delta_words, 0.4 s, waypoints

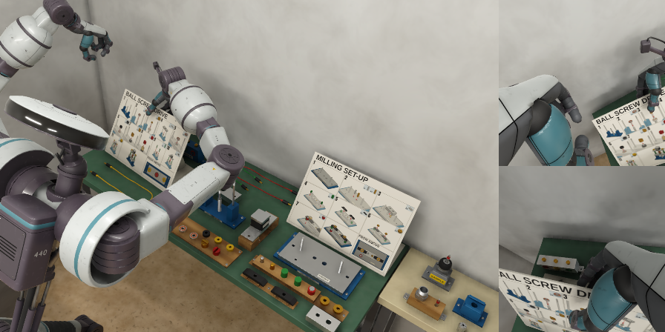R -327 1105 1676, -66 75 1, 57 50 65, 42, tips 21 27 153, 30 89 155, 6 90 154. L -535 875 1689, 0 100 0, -56 0 -83, 13, tips 24 -35 133, 26 -81 135, 8 -54 93. Base. Camera 2150, 4 63 77, 100 -6 0

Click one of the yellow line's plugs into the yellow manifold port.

R right 0 ccw 1 close 14t500507500i500492500m500492500 L right 0 close 1t500499500i499500500m500501500 B500500500
